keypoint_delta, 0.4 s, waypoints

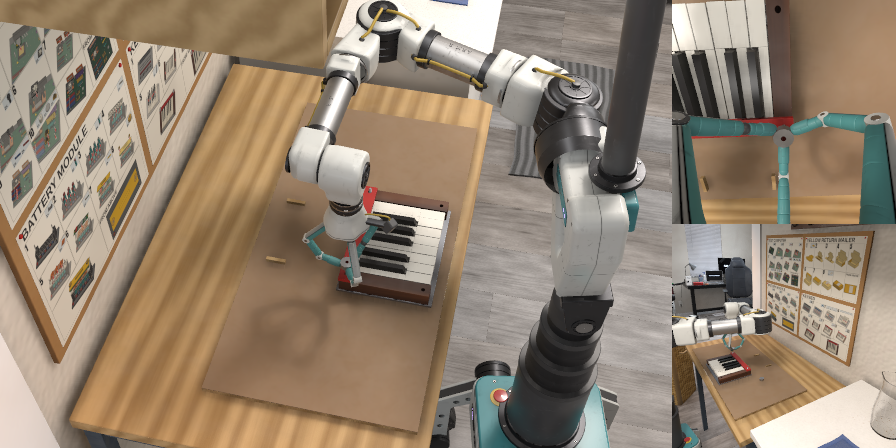R 5 1456 1090, 1 100 0, -72 0 -70, 20, tips 0 -17 166, 14 8 167, -15 8 166. Base. Camera 1513, -1 77 64, 100 1 0

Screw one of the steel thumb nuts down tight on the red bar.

R500504500490500490510500510t500505498i494495497m506497497 B500500500
